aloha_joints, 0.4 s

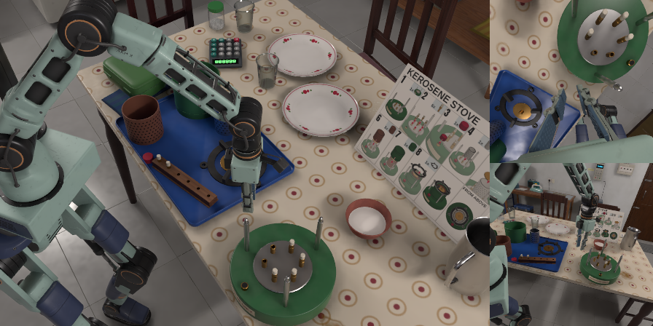R joints -29 35 -9 99 7 45 3, 506 192 921, 1 0 -100, 24 -97 0, 28. Torso joints 370. Base. Camera 803 -515 1958, -26 60 -76, 93 38 -2
[-0.506, 0.617, -0.162, 1.729, 0.128, 0.793, 0.044, 0.21, 0.370, 0.000, 0.000, 0.000]

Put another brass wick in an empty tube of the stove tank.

[-0.655, 0.499, -0.144, 1.986, 0.113, 0.660, 0.178, 0.21, 0.370, 0.000, 0.000, 0.000]
